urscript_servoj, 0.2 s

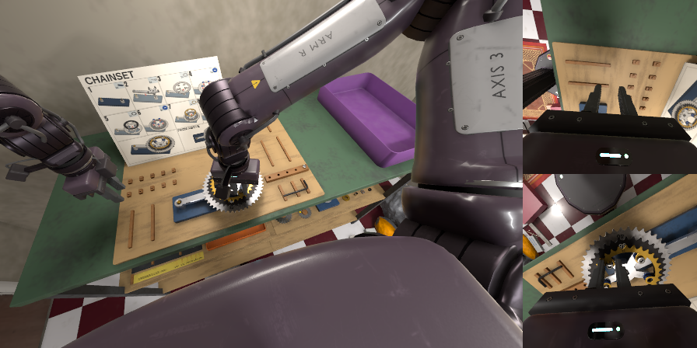R joints 128 18 -121 121 -57 22 33, 376 -47 947, 0 0 -100, 40 92 0, 18. L joints 126 51 -125 108 -78 19 52, 464 269 970, 0 0 -100, 100 0 0, 30. Torso joints 689. Base. Camera 123 -22 1389, 53 -19 -83, -33 -94 0
servoj([2.2422, 0.3106, -2.1094, 2.1074, -0.9905, 0.3919, 0.5784]) # right
rq_move(213) # right
servoj([2.2060, 0.8938, -2.1806, 1.8837, -1.3656, 0.3344, 0.9061]) # left
rq_move(185) # left
set_torso([0.689])
set_base([0.000, 0.000, 0.0000])

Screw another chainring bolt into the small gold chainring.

servoj([2.2954, 0.2928, -2.1649, 2.1226, -0.9130, 0.4075, 0.1114]) # right
set_base([0.000, 0.000, 0.0002])
